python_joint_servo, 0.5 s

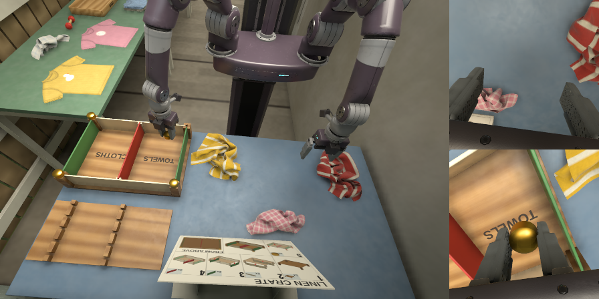R joints 31 31 38 93 0 19 -14, 373 -375 967, 0 0 -100, 28 96 0, 33. L joints 1 26 36 88 0 30 -1, 454 196 1022, 0 0 -100, 0 100 0, 94. Torso joints 851. Base. Camera 877 -158 1644, -56 2 -83, -6 100 6
right.servo_j([0.538, 0.542, 0.657, 1.615, -0.003, 0.326, -0.247])
right.gripper.move(0.033)
left.servo_j([0.019, 0.453, 0.620, 1.539, -0.002, 0.530, -0.018])
left.gripper.move(0.094)
torso.move(0.851)
base.move(0.000, 0.000, 0.000)

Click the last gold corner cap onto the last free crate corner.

right.servo_j([0.618, 0.353, 0.792, 1.884, 0.015, 0.119, -0.522])
right.gripper.move(0.000)
left.servo_j([0.019, 0.454, 0.620, 1.538, -0.002, 0.529, -0.017])
